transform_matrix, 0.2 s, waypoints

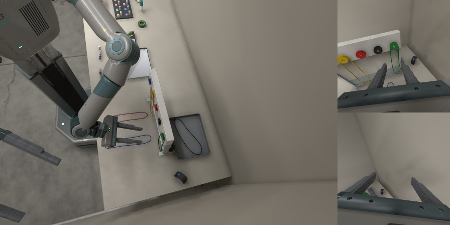R 648 -324 1461, 90 19 -39, 10 -96 -25, 128. L 678 -19 1082, 68 53 -51, 62 -78 1, 50. Base. Camera 849 -178 1949, -14 36 -92, 80 59 11
right matrix: 0.423 0.096 0.901 0.648 -0.186 -0.964 0.190 -0.324 0.887 -0.248 -0.390 1.461; gripper: 0.128
left matrix: 0.394 0.622 0.677 0.678 0.321 -0.783 0.532 -0.019 0.861 0.008 -0.509 1.082; gripper: 0.050
base: 0.000 0.000 0.000

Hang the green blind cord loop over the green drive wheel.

right matrix: 0.423 0.096 0.901 0.648 -0.184 -0.964 0.190 -0.324 0.887 -0.246 -0.390 1.461
left matrix: 0.394 0.651 0.649 0.673 0.345 -0.759 0.552 -0.028 0.852 0.007 -0.524 1.089
